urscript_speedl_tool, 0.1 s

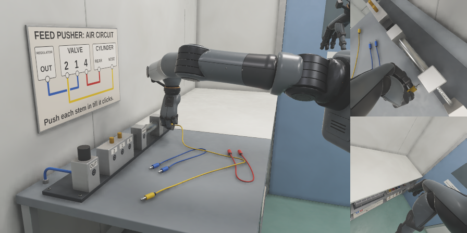R 632 51 1258, 0 100 0, -14 0 99, 96, tips 17 -13 122, 29 106 124, 6 107 125, -18 107 121. L -17 360 1220, 19 81 55, 26 -58 77, 6, tips 16 -36 123, 25 -60 124, 6 -58 124, -14 -43 56. Base. Camera 430, 0 26 97, 100 0 0

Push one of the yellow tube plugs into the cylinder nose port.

speedl(in_tool([0.000, 0.000, 0.000, 0.00, 0.00, 0.00]), a=5) # right
rq_move(0) # right
set_thumb([0.000, 0.000, 0.000]) # right
set_index([0.000, 0.000, 0.000]) # right
set_middle([0.000, 0.000, 0.000]) # right
set_ring([0.000, 0.000, 0.000]) # right
speedl(in_tool([0.043, -0.005, -0.004, 0.00, 0.00, 0.00]), a=5) # left
rq_move(255) # left
set_thumb([0.000, 0.000, 0.000]) # left
set_index([0.000, 0.000, 0.000]) # left
set_middle([0.000, 0.000, 0.000]) # left
set_ring([0.000, 0.000, 0.000]) # left
set_base([0.000, 0.000, 0.00])
